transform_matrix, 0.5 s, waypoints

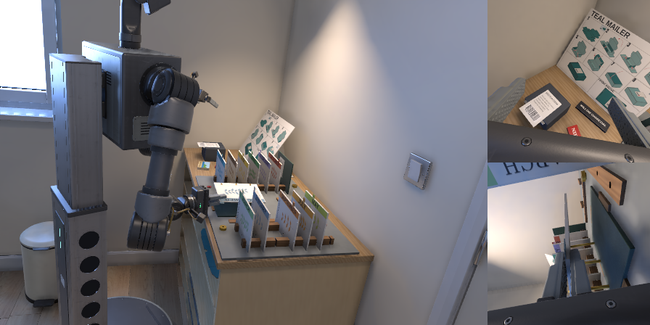R 346 -163 73, 100 -9 0, 0 -5 -100, 7. L 583 342 321, 85 20 -49, 24 -97 2, 110. Base. Camera -417 -1123 652, 62 71 -33, 77 -62 12
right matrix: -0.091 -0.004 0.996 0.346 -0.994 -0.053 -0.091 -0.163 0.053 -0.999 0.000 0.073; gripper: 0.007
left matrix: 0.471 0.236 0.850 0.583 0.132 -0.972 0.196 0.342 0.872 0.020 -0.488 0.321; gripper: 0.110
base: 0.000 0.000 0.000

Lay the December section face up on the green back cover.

right matrix: -0.080 -0.069 0.994 0.346 -0.984 -0.154 -0.090 -0.163 0.159 -0.986 -0.056 0.056; gripper: 0.000
left matrix: 0.472 0.236 0.850 0.584 0.132 -0.972 0.196 0.342 0.872 0.019 -0.489 0.320
